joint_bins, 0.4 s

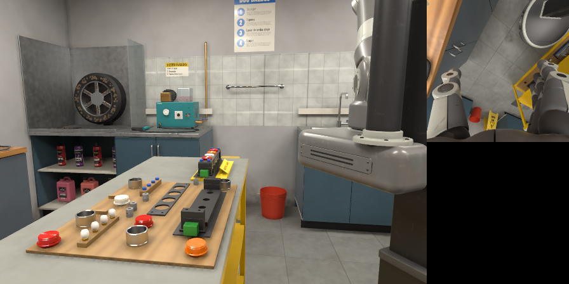R joints 36 45 -58 85 15 85 146, 238 -582 280, 0 0 -100, 0 100 0, 152, tips 0 -92 176, 30 90 178, 0 90 178, -30 90 178. Torso joints 859. Base. Camera -413 615 369, 91 -38 -15, -38 -92 -1

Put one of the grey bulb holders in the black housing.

129 128 128 128 128 128 127 255 128 128 128 128 128 128 128 128 128 128 128 128 128 196 133 162
